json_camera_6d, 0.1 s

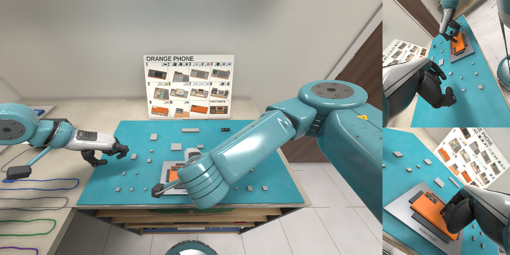R 0 148 436, -1 70 72, -2 -72 69, 0, tips 21 45 80, 17 48 124, 6 44 75. L -246 105 415, 0 70 72, -90 31 -30, 14, tips 17 -27 106, 18 -67 108, 6 -43 74. Base. Head 0 46. Camera 466, 0 -70 -72
{"right": {"position": [0.000, 0.148, 0.436], "rotation": [-1.000, 0.011, -0.020, -0.022, -0.719, 0.695], "gripper": 0.000, "thumb": [0.021, 0.045, 0.080], "index": [0.017, 0.048, 0.124], "middle": [0.006, 0.044, 0.075]}, "left": {"position": [-0.246, 0.105, 0.415], "rotation": [0.431, 0.648, -0.627, -0.902, 0.309, -0.301], "gripper": 0.014, "thumb": [0.017, -0.027, 0.106], "index": [0.018, -0.067, 0.108], "middle": [0.006, -0.043, 0.074]}, "base": [0.000, 0.000, 0.000], "head": [0.000, 0.800]}

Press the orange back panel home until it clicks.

{"right": {"position": [0.000, 0.151, 0.439], "rotation": [-1.000, 0.012, -0.020, -0.022, -0.716, 0.697], "gripper": 0.000, "thumb": [0.021, 0.045, 0.080], "index": [0.017, 0.047, 0.125], "middle": [0.006, 0.043, 0.075]}, "left": {"position": [-0.246, 0.105, 0.415], "rotation": [0.431, 0.648, -0.628, -0.902, 0.309, -0.301], "gripper": 0.014, "thumb": [0.017, -0.027, 0.106], "index": [0.018, -0.067, 0.108], "middle": [0.006, -0.043, 0.075]}, "base": [0.000, 0.000, 0.000], "head": [0.000, 0.800]}
